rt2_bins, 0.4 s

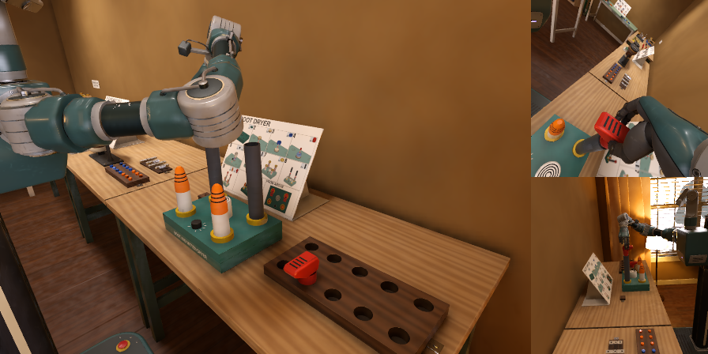R 464 -98 344, 1 1 -100, -2 100 1, 31, tips 15 23 124, 23 69 125, 6 69 125, -10 42 56, -22 41 51. Base. Camera 1 -892 498, 60 71 -37, 75 -66 -5

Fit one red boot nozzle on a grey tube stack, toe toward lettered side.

0 128 128 121 128 128 128 213 128 128 128 128 128 128 128 128 128 128 128 128 128 128 128 128 128 128
